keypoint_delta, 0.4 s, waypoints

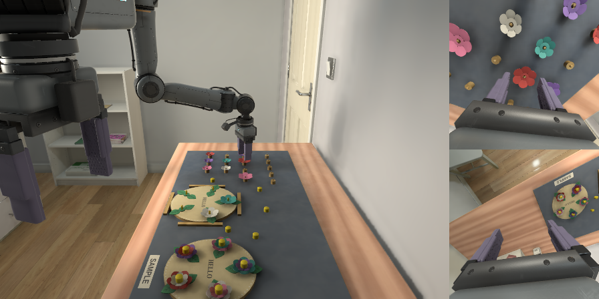R -175 157 297, 0 100 0, 30 0 96, 94. L 75 471 1135, 0 100 0, -32 0 95, 58. Base. Camera 530, 0 37 93, 100 1 0

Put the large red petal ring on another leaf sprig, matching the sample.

R500500500 L500520501 B500500500
